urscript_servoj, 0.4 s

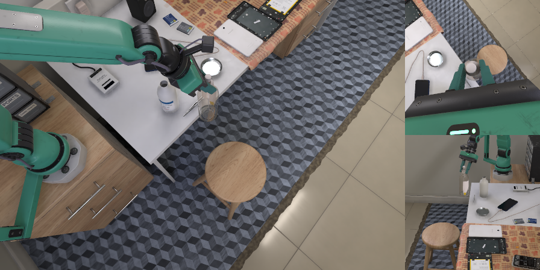R joints -13 11 104 32 172, 521 125 973, 54 13 -83, 34 -94 8, 30. Camera 499 -201 1477, 0 34 -94, 100 -4 -1
servoj([-0.2348, 0.1847, 1.8089, 0.5536, 3.0050])
rq_move(185)

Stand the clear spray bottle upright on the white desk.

servoj([-0.4560, 0.1551, 1.8168, 0.5746, 3.0069])
rq_move(208)
